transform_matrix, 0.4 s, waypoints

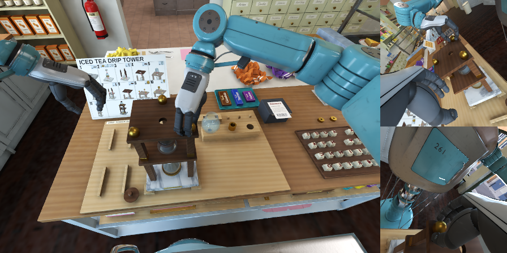R 390 -36 1106, -3 3 -100, -82 57 4, 25, tips 15 27 125, 24 68 126, 7 67 126. L 466 231 1123, 0 0 -100, -26 97 0, 36, tips 16 -21 124, 24 -72 125, 6 -72 125. Base. Camera 119 -8 1439, 63 -6 -78, -10 -100 0
right matrix: -0.568 -0.823 -0.026 0.390 -0.823 0.567 0.025 -0.036 -0.006 0.036 -0.999 1.106; gripper: 0.025; thumb: 0.015 0.027 0.125; index: 0.024 0.068 0.126; middle: 0.007 0.067 0.126
left matrix: -0.967 -0.256 -0.001 0.466 -0.256 0.967 0.004 0.231 0.000 0.005 -1.000 1.123; gripper: 0.036; thumb: 0.016 -0.021 0.124; index: 0.024 -0.072 0.125; middle: 0.006 -0.072 0.125
base: 0.000 0.000 0.000

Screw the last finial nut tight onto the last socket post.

right matrix: -0.641 -0.767 -0.017 0.389 -0.767 0.641 0.018 -0.036 -0.003 0.025 -1.000 1.105; gripper: 0.005; thumb: 0.016 0.038 0.122; index: 0.023 0.061 0.124; middle: 0.006 0.061 0.123
left matrix: -0.965 -0.263 -0.001 0.466 -0.263 0.965 0.002 0.231 0.000 0.002 -1.000 1.123; index: 0.024 -0.071 0.126
